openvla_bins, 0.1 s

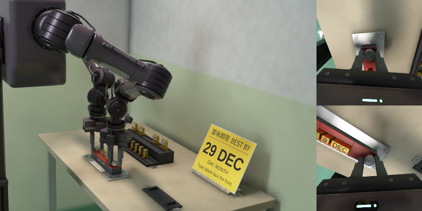R -160 209 1647, -4 97 25, 91 14 -38, 27. L -247 168 1794, -5 97 24, 93 -4 35, 27. Base. Camera 1513, 5 -97 -24

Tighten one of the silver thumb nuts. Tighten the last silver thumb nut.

128 128 128 128 128 128 93 128 128 128 128 128 128 92 128 128 128
